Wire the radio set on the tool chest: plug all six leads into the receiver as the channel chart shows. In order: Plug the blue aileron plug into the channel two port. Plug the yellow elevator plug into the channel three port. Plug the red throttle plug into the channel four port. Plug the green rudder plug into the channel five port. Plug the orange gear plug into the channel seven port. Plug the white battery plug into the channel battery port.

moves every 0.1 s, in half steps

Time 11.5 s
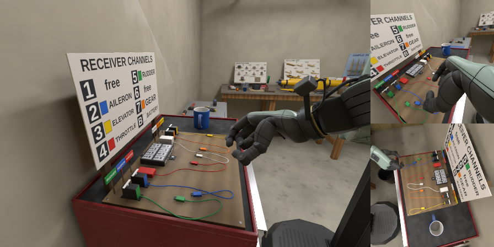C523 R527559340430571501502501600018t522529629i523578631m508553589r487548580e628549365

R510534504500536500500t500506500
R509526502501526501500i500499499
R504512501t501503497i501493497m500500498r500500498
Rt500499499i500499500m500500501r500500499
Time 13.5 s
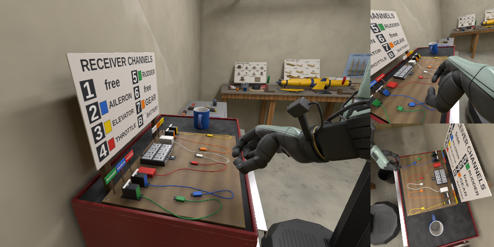C523 R530565339431571514520500598007t522537629i524575631m508552589r487548580e625546360

R490500526500506500500 B500500515
R492500527500506500500 B500500515
R491500532500506500500 B500500516
R489500533500506500500 B500500517
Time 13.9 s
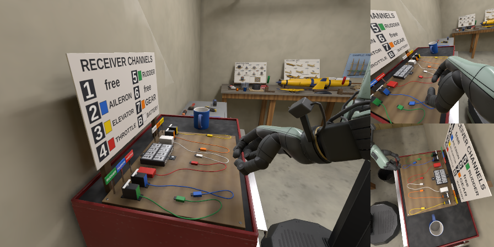C523 R530565338431571514520500598007t522537629i524575631m508552589r487548580e625546359

R488500535500506500500 B500500518
R487500536501506501500 B500500519
R487498536501508501500 B500500520
R487498539500508500500 B500500521
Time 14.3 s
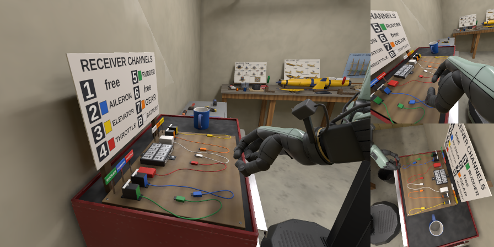C523 R530565337431571513519500598007t522537629i524575631m508552589r487548580e626547359

R484500542500508500500 B500500521
R484500545500508500500 B500500521
R484500545500510500500 B500500522
R486500546500510500500 B500500523
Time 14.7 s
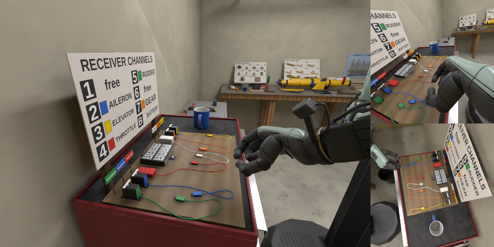C523 R530565337431571513519500598007t522537629i524575631m508552589r487548580e626547358

R484500545500508500500 B500500523
R482500548501510501500 B500500523
R482500551501510501500 B500500524
R483500549500510500500 B500500524
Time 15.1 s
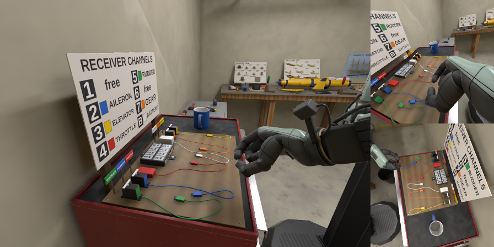C523 R530565337431571513518500598007t522537629i524575631m508552589r487548580e626548358

R485500551500510500500 B500500524
R483500552500510500500 B500500524
R482498551500510500500 B500500525
R482498551500510500500 B500500525
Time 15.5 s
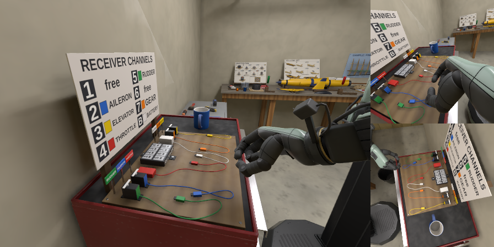C523 R531565337431571513518501598007t522537629i524575631m508552589r487548580e627548357

R482500551501510501500 B500500525
R481500552501510501500 B500500524
R482500554500510500500 B500500524
R482500554500512500500 B500500524
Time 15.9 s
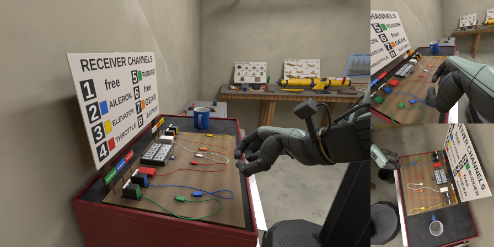C523 R530565337431571513518500598007t522537629i524575631m508552589r487548580e627549357

R483500552500512500500 B500500524
R482500551500510500500 B500500523
R483500549500510500500 B500500523
R483500549500510500500 B500500522
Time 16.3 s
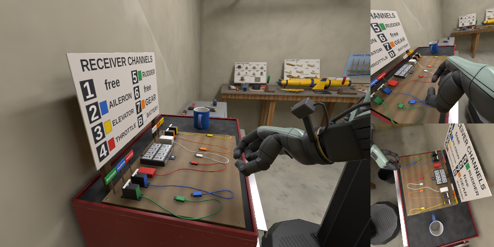C523 R530565337431571513519501598007t522537629i524575631m508552589r487548580e627549356

R483500549501510501500 B500500522
R483500549501508501500 B500500521
R486500546500508500500 B500500521
R484498545500510500500 B500500520
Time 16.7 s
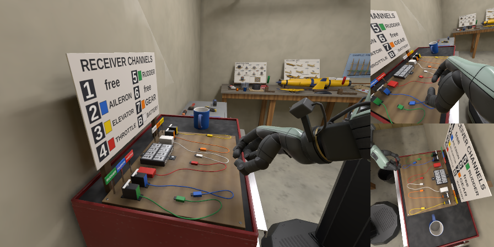C523 R530565338431571513519501598007t522537629i524575631m508552589r487548580e628550356

R484498542500510500500 B500500520
R484500542500508500500 B500500519
R487500542500508500500 B500500518
R487500542501508501500 B500500517
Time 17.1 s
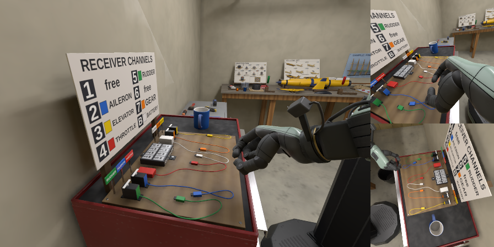C523 R530565339431571513520501598007t522537629i524575631m508552589r487548580e628550355

R487500539501508501500 B500500516
R487500536500508500500 B500500515
R488500535500506500500 B500500514
R491500532500506500500 B500500513
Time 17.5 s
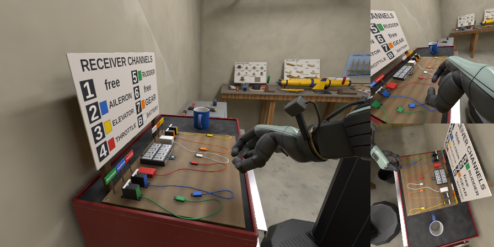C523 R529565340431571514521501598007t522537629i524575631m508552589r487548580e628550355

R490498529500506500500 B500500512
R489498528500506500500 B500500511
R490500526 B500500510
R493500523500504500500 B500500509
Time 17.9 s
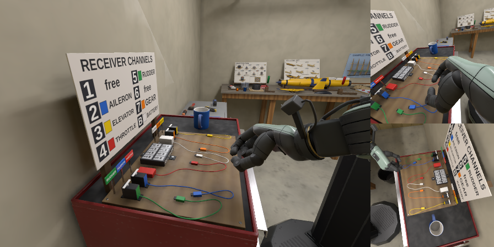C523 R529565341431571514521501598007t522537629i524575631m508552589r487548580e628551355

R494500522500506500500 B500500508
R493500520 B500500507
R494500516501502501500 B500500505
R495500514501504501500 B500500504
